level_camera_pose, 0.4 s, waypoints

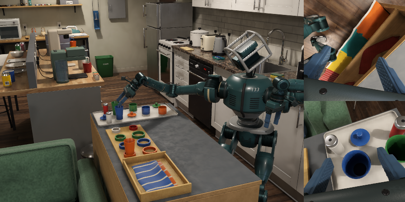R -227 688 2007, -70 70 -14, -20 -1 98, 78. L 582 647 1504, -12 99 0, -75 -9 -65, 80. Base. Camera 811, -1 32 95, 100 2 0
R443672752430570486480499598078 L646662626488599500425491435080 B500500500

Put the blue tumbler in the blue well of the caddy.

R439686750430570486480499598075
